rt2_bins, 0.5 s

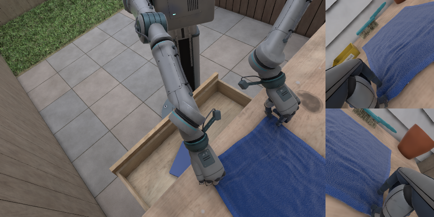R 776 -51 176, 0 -2 -100, 95 32 0, 8, tips 15 30 122, 15 70 123, 6 36 85, -9 31 77, -18 32 69. L 636 195 176, 0 1 -100, -91 -42 -1, 4, tips 15 -32 122, 15 -67 123, 6 -35 85, -8 -31 77, -18 -32 69. Camera 938 -114 799, -57 -8 -82, 12 98 -17

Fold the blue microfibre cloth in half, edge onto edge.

0 128 128 128 128 128 128 255 130 146 121 130 108 124 128 126 125 128 127 125 128 127 124 128 128 128 128 128 128 254 130 109 120 131 147 122 128 130 125 128 129 125 129 129 124
